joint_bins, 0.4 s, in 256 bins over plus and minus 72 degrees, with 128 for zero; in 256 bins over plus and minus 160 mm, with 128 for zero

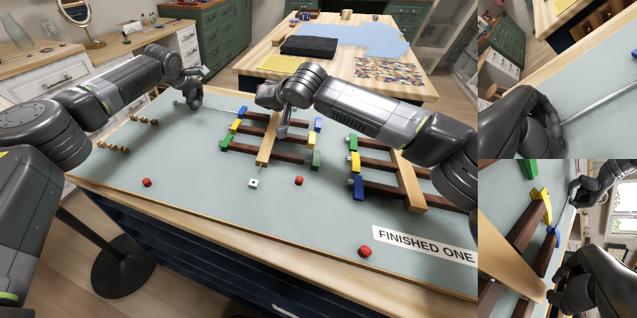R joints 99 18 -85 73 55 -48 -17, 719 -12 55, 66 -25 -71, 36 93 0, 4, tips 15 33 124, 16 60 126, 6 44 74, -10 40 66, -21 39 60. L joints 102 28 -90 47 82 -57 16, 752 253 17, 0 0 -100, -99 10 0, 0, tips 17 -39 105, 19 -52 108, 6 -45 63, -10 -43 56, -22 -42 51. Torso joints 188. Base. Camera 159 13 392, 69 11 -72, 14 -99 -2

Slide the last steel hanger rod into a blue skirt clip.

128 128 128 128 128 128 128 9 128 128 128 128 128 128 128 128 128 128 128 128 128 128 128 129 128 127 133 125 127 134 0 128 128 128 128 128 128 128 128 128 128 128 128 128 128 128 128 128 128 128
